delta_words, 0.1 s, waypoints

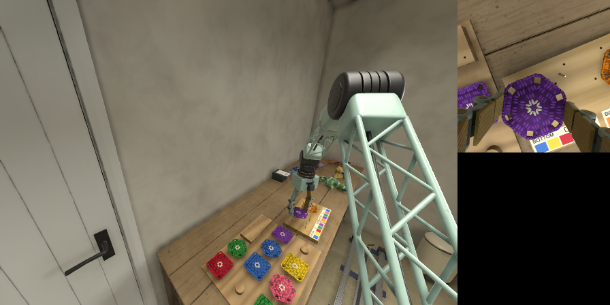R 428 649 756, -1 100 -2, 96 2 28, 97. Base. Camera 776, 0 34 94, 100 0 0

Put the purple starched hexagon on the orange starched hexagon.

R right 80 away 70 tipaway 1 cw 2 tipright 1 close 5 B500500500
